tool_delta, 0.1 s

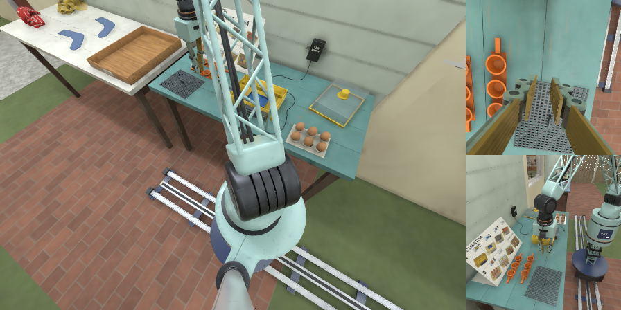R -186 595 891, 1 100 -1, -56 0 -83, 26. Base. Camera 736, 0 87 49, 100 0 0

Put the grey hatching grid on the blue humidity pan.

R446514505500498501500 B500500500
